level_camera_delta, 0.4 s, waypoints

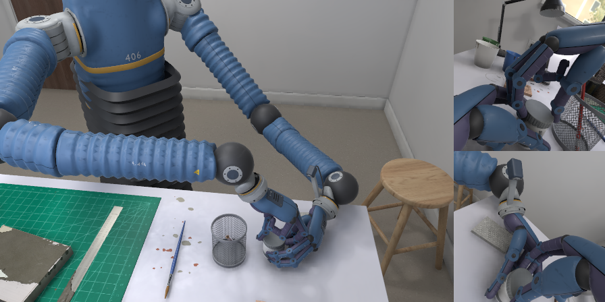R 104 673 554, -1 100 0, 98 1 -21, 47, tips 11 10 145, 25 71 142, 8 73 142, -9 35 58. L 98 711 562, -92 37 -11, -12 0 99, 41, tips 13 -21 147, 24 -76 143, 7 -80 144, -10 -36 58. Camera 735, 0 61 79, 100 1 0

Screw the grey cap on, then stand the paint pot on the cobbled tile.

R501503497499523499484t512542499i496480493m498478492r500499500 L499501500500499500485t504464495i497527491m499527490r500500500
